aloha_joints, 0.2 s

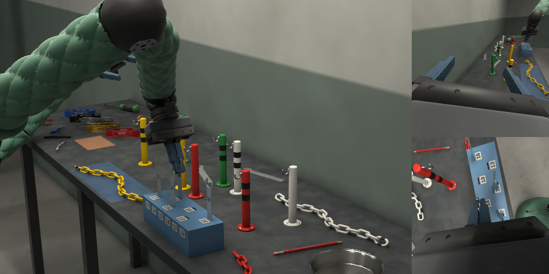R joints -10 121 2 135 -86 90 159, 471 -520 146, -19 -47 -86, -93 36 0, 2. L joints 50 18 -16 86 106 -78 115, 897 90 254, 3 -100 -7, -96 -1 -29, 110. Torso joints 515. Camera -684 -1595 698, 73 62 -29, 64 -76 -2
[0.878, 0.321, -0.274, 1.494, 1.846, -1.359, 2.002, 1.00, -0.176, 2.120, 0.026, 2.356, -1.493, 1.566, 2.768, 0.02, 0.515]

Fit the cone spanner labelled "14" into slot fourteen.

[0.878, 0.321, -0.274, 1.494, 1.846, -1.359, 2.002, 1.00, -0.194, 2.115, 0.025, 2.360, -1.509, 1.555, 2.781, 0.00, 0.515]
